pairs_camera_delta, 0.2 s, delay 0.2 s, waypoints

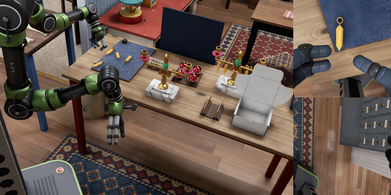R -109 152 1235, 6 100 4, -17 5 -98, 126, tips 0 -75 146, 12 74 147, -12 74 147. L -288 -294 1962, -3 75 66, 69 49 -53, 29, tips 0 23 129, 12 -22 130, -12 -22 131. Base. Camera 1221, 5 -75 -66

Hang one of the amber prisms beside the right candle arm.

R: position x=-1 y=+1 z=-1 rotation rx=+0.4 ry=-0.3 rz=-0.5 thumb thumb_x=+0 thumb_y=+0 thumb_z=+0 index index_x=+0 index_y=+0 index_z=+0 middle middle_x=+0 middle_y=+0 middle_z=+0 | L: position x=-7 y=+0 z=+4 rotation rx=-0.1 ry=-2.7 rz=-1.0 grip=-1 thumb thumb_x=+0 thumb_y=+0 thumb_z=+0 index index_x=+0 index_y=-1 index_z=+0 middle middle_x=+0 middle_y=+0 middle_z=+0 | base forward=+0 left=+0 turn_left=+0.0
